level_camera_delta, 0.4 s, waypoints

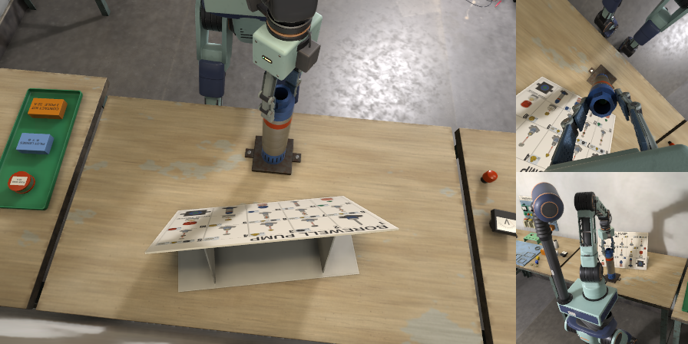R 47 538 387, 0 100 1, 62 0 78, 59. Base. Camera 784, 1 92 40, 100 -1 0

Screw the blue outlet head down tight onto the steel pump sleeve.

R501500501500519500495 B500500500
